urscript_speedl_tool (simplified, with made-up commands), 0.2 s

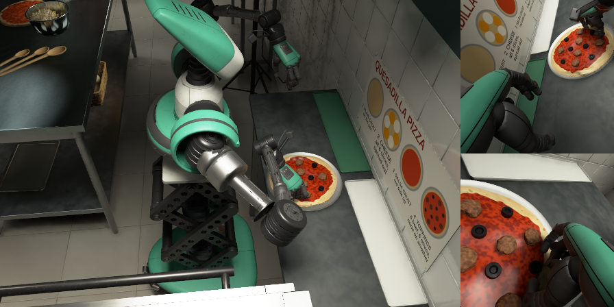R 208 1147 880, 9 99 10, 70 1 -71, 26, tips 16 18 107, 16 75 107, 6 44 74, -10 40 66, -22 39 59. L 190 927 1227, 1 100 1, -66 0 76, 62, tips 15 -8 124, 24 -85 125, 6 -86 125, -9 -40 66, -21 -39 59. Base. Camera 1162, 0 73 68, 100 1 0

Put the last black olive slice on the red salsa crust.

right: speedl(in_tool([0.018, 0.023, -0.062, 0.00, 0.00, 0.00]), a=5)
right: rq_move(182)
right: set_thumb([0.000, 0.000, 0.000])
right: set_index([0.000, 0.000, 0.000])
right: set_middle([0.000, 0.000, 0.000])
right: set_ring([0.000, 0.000, 0.000])
right: set_little([0.000, 0.000, 0.000])
left: speedl(in_tool([0.000, 0.000, 0.000, 0.00, 0.00, 0.00]), a=5)
left: rq_move(91)
left: set_thumb([0.000, 0.000, 0.000])
left: set_index([0.000, 0.000, 0.000])
left: set_middle([0.000, 0.000, 0.000])
left: set_ring([0.000, 0.000, 0.000])
left: set_little([0.000, 0.000, 0.000])
set_base([0.000, 0.000, 0.00])
